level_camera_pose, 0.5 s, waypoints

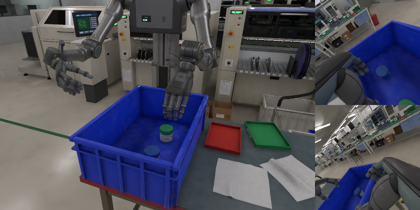R -325 313 864, 92 37 -13, -16 6 -99, 81, tips 18 6 148, 25 105 149, 5 105 149, -15 106 145, -33 108 129. L 60 394 745, -5 99 9, 41 -6 91, 81, tips 18 -6 148, 25 -105 149, 5 -105 149, -15 -106 145, -33 -108 129. Camera 1402, 0 45 89, 100 0 0
R419578466592537487484506401081t500500500i500500500m500500500r500500500l500500500 L515598436495599509541494591081t500500500i500500500m500500500r500500500l500500500

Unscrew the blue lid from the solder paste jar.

R451578445597506477476503403080t500501500 L492621420500600500526500596080t500499500r500499500
